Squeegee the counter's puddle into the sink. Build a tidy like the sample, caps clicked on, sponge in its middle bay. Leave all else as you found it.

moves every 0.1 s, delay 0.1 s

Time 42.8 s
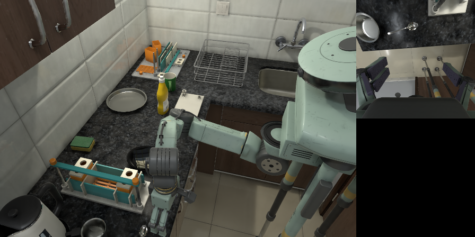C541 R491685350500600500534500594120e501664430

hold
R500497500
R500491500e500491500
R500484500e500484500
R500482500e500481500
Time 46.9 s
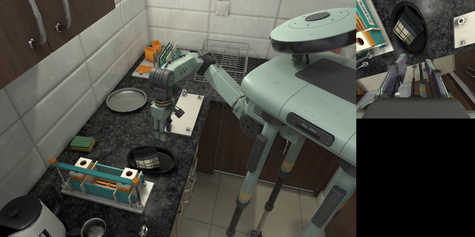C541 R486677437500600500556500583045e528642508

B529503415
B531502412
B531502411
B531502413
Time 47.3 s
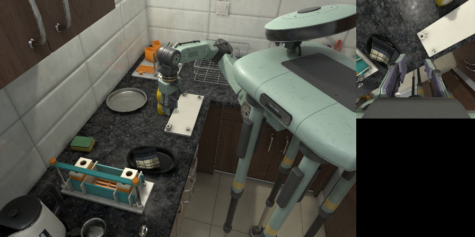C541 R494677482500600500577500564045e557642541

B530503413
B530503411
B530502411
B530502414
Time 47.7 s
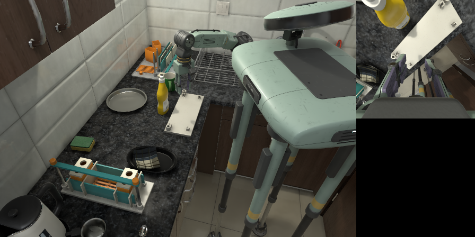C541 R512677519500600500590500543045e587642560

B530502415
B529503416
B528502419
B528502419
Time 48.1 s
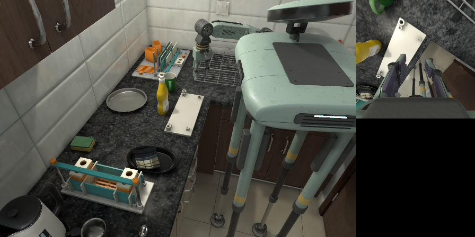C541 R536677548500600500598500520045e620642571

B527502423
B525503427
B524503432
B522502435
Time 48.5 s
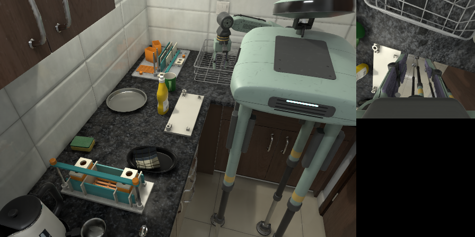C541 R560677568500600500600500501045e643642574

B521502439
B520502443
B518502448
B517502451
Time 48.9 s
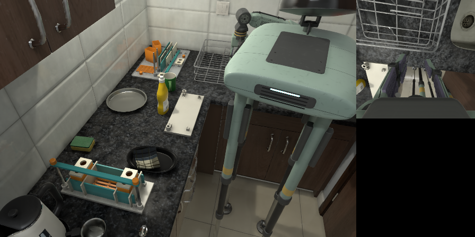C541 R585677581500600500599500484045e668642573

B514502458
B513502462
B511501469
B510501474
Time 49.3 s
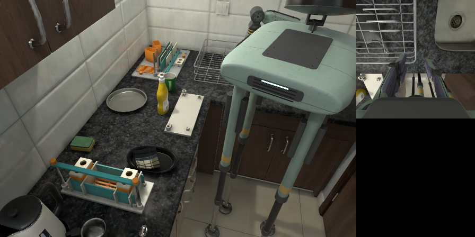C541 R605677587500600500596500471045e689642568

B507501480
B505501485
B503500491
hold
